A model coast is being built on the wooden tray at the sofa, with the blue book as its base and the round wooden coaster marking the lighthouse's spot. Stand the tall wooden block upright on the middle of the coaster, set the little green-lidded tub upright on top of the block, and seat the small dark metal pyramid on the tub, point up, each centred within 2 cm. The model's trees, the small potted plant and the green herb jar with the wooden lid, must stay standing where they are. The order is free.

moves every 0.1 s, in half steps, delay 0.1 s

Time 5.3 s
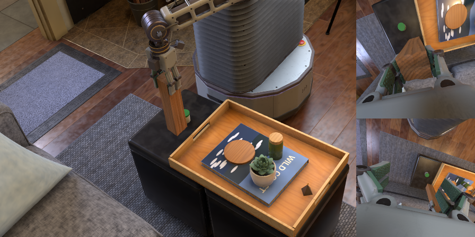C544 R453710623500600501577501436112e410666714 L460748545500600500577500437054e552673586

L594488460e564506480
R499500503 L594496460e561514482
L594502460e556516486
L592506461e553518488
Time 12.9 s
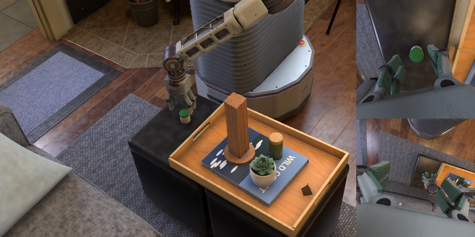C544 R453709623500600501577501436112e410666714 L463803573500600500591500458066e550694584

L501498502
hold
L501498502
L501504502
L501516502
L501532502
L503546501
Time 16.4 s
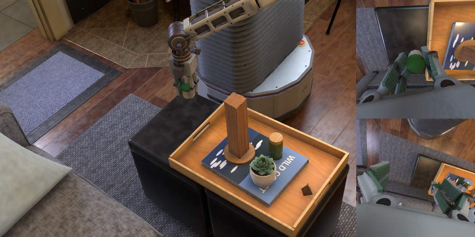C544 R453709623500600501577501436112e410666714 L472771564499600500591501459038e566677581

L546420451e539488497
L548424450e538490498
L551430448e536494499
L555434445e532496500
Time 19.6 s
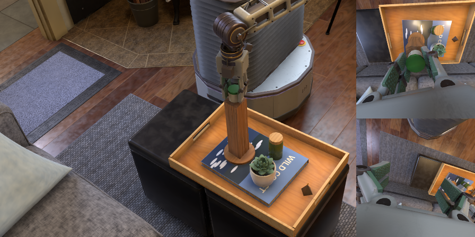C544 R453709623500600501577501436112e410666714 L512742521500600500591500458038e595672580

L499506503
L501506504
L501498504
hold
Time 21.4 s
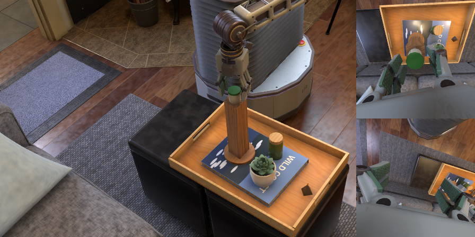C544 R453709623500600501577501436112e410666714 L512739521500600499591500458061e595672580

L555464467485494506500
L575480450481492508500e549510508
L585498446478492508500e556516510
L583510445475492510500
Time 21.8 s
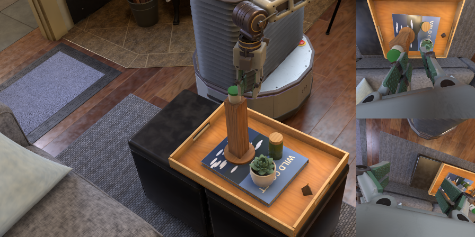C544 R453709623500600501577501436112e410666714 L525732511495599487593500463030e606672583

L580528447472492509500e560550510
L578540448471490508500
L575552453470490509500
L566560459470490509500
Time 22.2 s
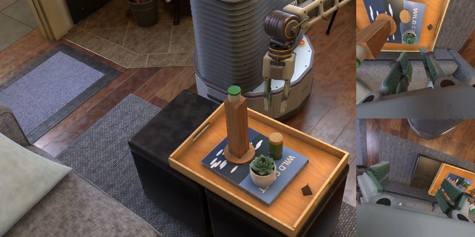C544 R453709623500600501577501436112e410666714 L543739499489594467595500469030e623680587

L560572463470490509500
L552578466468490507500
L546586471468488507500
L539590475468490507500
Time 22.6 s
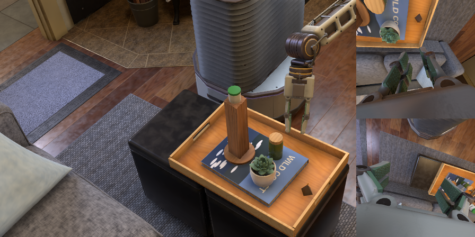C544 R453709623500600501577501436112e410666714 L555756490487583445597500477030e634689592

L531590481470492506500e490518492
L524588489475492505500e475510481
L516584491476492504500e466512475
L514586495478492503500
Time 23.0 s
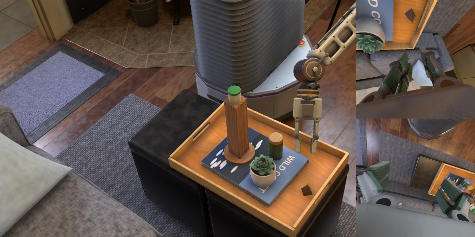C544 R453709623500600501577501436112e410666714 L562775485488569429599500483030e636694593

L509584499481494504500
L506578501484494501500
L501564502487496502500
L498544504491498501500
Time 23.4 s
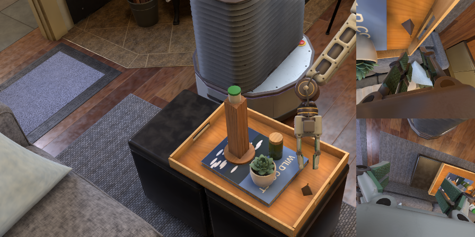C544 R453709623500600501577501436112e410666714 L564793484491559419599500488030e631699589

L499526506
L498508504498500501500
hold
L501498502
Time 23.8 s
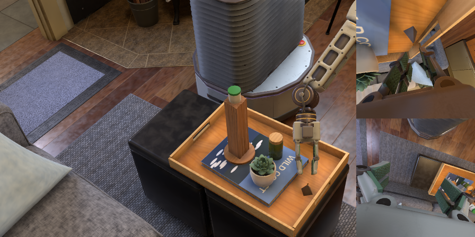C544 R453709623500600501577501436112e410666714 L563798484490556418599500489030e628702588

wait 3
L501496502
L503496501
hold
hold
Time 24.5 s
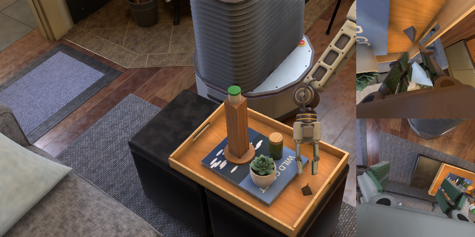C544 R453709623500600501577501436112e410666714 L564798484490556418599500489030e628702588

hold
L500498493
L500500483e471516486
L500512476e460524481
L502526472e451530478
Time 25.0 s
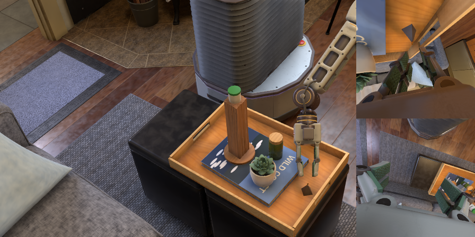C544 R453709623500600501577501436112e410666714 L564798481490556418599500489030e627703587

L500538483
L501542497
L501534502
L499520503
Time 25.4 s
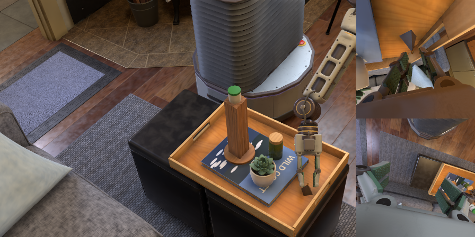C544 R453710622500600501577501436112e410666714 L564806477490556418599500489030e621707585

L501508504
L501500504499500498500
hold
hold
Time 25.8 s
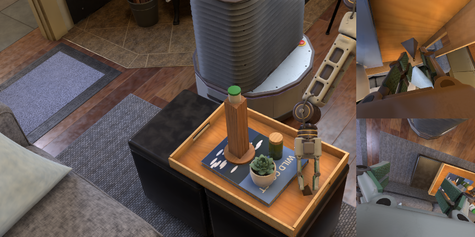C544 R453709623500600501577501436112e410666714 L564809477491556418599500489030e619709584

L501496502500500500470
hold
hold
hold
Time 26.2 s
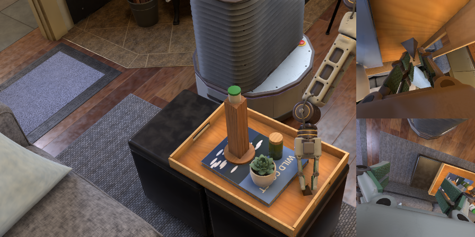C544 R453709623500600501577501436112e410666714 L564809477491556418599500489021e619709584

hold
hold
L499484503
L499466503
L499436503
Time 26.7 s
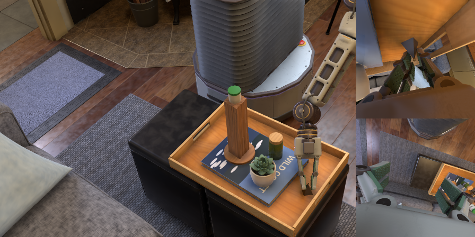C544 R453709622500600501577501436112e410666714 L564808477491556418599500489017e620709585

L499414506e514470503
L493400507
L488392511
L484394516
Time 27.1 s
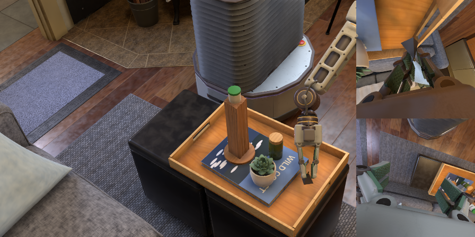C544 R453709623500600501577501436112e410666714 L563791478491556418599500489017e627701587

L479394519
L473396521
L467400526
Re510502476 L463402531e495482496
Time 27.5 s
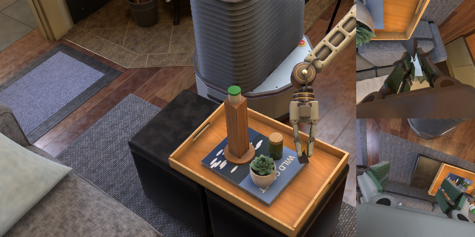C544 R453709623500600501577501436112e410666714 L559769482491556418599500489017e635697592

L459404536
L454408539
L449414542
L441418545
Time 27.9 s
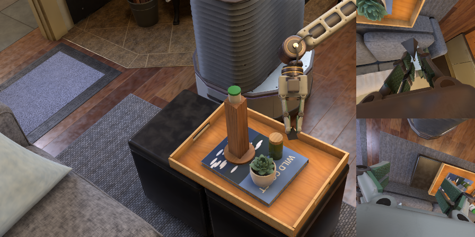C544 R453709623500600501577501436112e410666714 L550749489491556418599500489017e637694594

L438424550
L433430554e461474476
L431438558
L429444559
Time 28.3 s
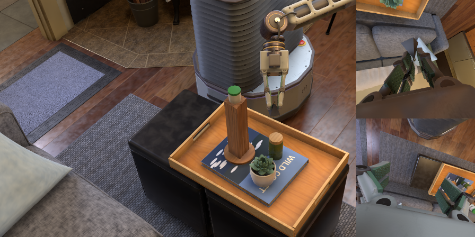C544 R453709623500600501577501436112e410666714 L537733499491556418599500489017e634690591

L426454561
L424466562
L426480561e437474473
L440500551
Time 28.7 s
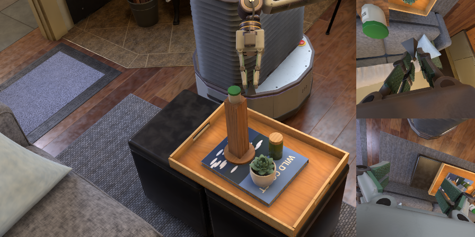C544 R453709623500600501577501436112e410666714 L521723512491556418599500489017e624685586

L457516537
L478526520
L493522507
L502512503
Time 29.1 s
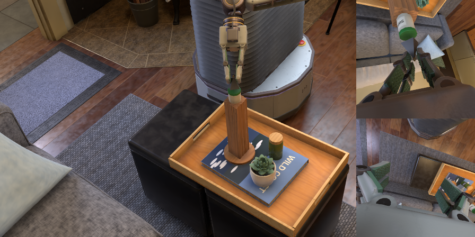C544 R453709623500600501577501436112e410666714 L512725520491556417599500489017e616683583

L502502503
hold
hold
hold
L498498501
